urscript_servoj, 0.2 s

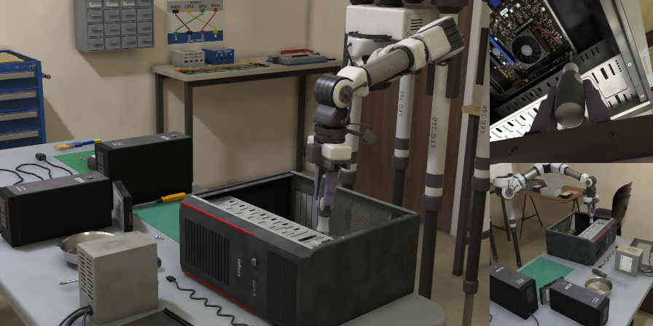R joints -71 113 109 85 65 71 -166, 749 300 239, 7 0 -100, 35 94 2, 31. Torso joints 675. Base. Camera 1837 1256 731, -64 -71 -28, -75 67 1
servoj([-1.2392, 1.9648, 1.9045, 1.4776, 1.1344, 1.2343, -2.8934])
rq_move(183)
set_torso([0.675])
set_base([0.000, 0.000, 0.0000])

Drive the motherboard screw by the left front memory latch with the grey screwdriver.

servoj([-1.2435, 1.9608, 1.9080, 1.4815, 1.1382, 1.2288, -2.8906])
rq_move(205)
set_base([0.000, 0.000, 0.0001])
